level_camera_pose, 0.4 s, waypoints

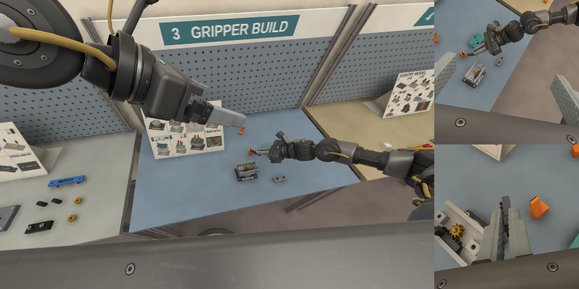R 220 623 414, -65 65 40, 52 -1 86, 7. L -1 162 212, 72 59 36, 52 -12 -85, 110. Base. Camera 1612, 0 80 59, 100 0 0
R555656353435565540552499586007 L500541303572559536552488415110 B500500500

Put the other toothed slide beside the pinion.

R548656347425565516521500598000
